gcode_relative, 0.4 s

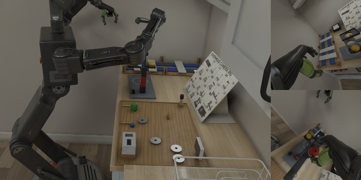R 507 5 1190, 1 -4 -100, -2 100 -4, 35, tips 15 23 124, 24 75 125, 6 73 125, -10 40 64, -21 39 58. L 372 378 1247, 17 2 -98, -98 -8 -17, 60, tips 15 -10 124, 24 -84 126, 6 -85 126, -10 -40 66, -21 -39 59. Base. Camera 5 -1378 1667, 28 84 -46, 96 -28 5

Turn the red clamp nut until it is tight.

T1 G91 G1 X-0.9 Y0.6 Z0.9 A1.0 B-1.3 C-38.7 S19.5
T1 M100 (thumb) 0.0 2.3 -0.8
T1 M100 (index) 0.8 -3.2 -0.2
T1 M100 (middle) 0.7 -2.8 0.0
T1 M100 (ring) 0.1 -0.1 -3.6
T1 M100 (little) 0.2 0.1 -3.2
T2 G91 G1 X-0.1 Y-0.3 Z0.1 A0.0 B0.0 C0.0 S59.4
